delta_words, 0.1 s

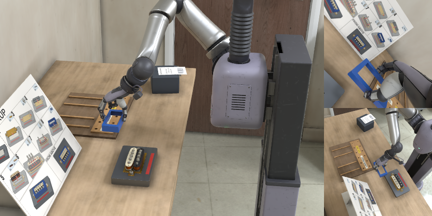R -152 845 1553, 0 100 0, -99 0 14, 50, tips 13 7 104, 20 70 105, 5 70 105, -9 36 47. Base. Camera 1809, 0 46 89, 100 -1 0

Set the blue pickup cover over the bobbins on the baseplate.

R right 37 down 1 near 61 ccw 1 close 15t501521497i499491499m500488498r500500500 B500500500
